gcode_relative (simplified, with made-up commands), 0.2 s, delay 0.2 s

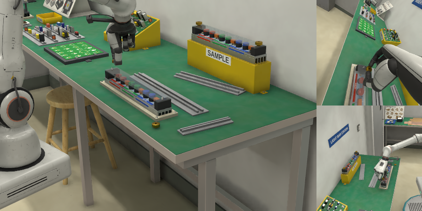R 575 116 84, 1 -1 -100, 57 82 -1, 9, tips 25 45 154, 25 86 156, 9 64 89, -14 60 80, -31 59 72. Base. Camera -588 -1281 688, 64 66 -39, 71 -71 -3

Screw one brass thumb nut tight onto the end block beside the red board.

G91 G1 X-0.5 Y0.3 Z-1.1 A0.0 B0.0 C0.0 S0.0
